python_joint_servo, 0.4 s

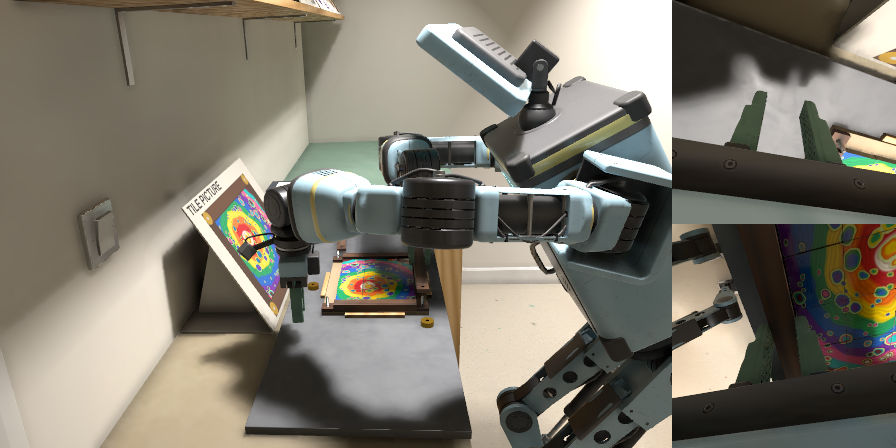R joints 118 13 -83 117 92 -97 14, 357 7 80, 0 0 -100, 100 1 0, 23. L joints 134 35 -110 82 -76 81 50, 590 227 72, 0 0 -100, 11 -99 0, 34. Torso joints 376. Base. Camera 410 1130 558, 11 -94 -33, -99 -9 -5
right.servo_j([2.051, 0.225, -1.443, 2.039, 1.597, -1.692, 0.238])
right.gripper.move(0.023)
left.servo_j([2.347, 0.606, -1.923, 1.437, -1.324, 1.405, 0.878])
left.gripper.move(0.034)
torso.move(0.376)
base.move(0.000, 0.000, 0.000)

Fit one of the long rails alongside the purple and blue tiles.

right.servo_j([2.048, 0.219, -1.446, 2.035, 1.591, -1.688, 0.239])
right.gripper.move(0.000)
left.servo_j([2.347, 0.607, -1.923, 1.429, -1.326, 1.408, 0.870])
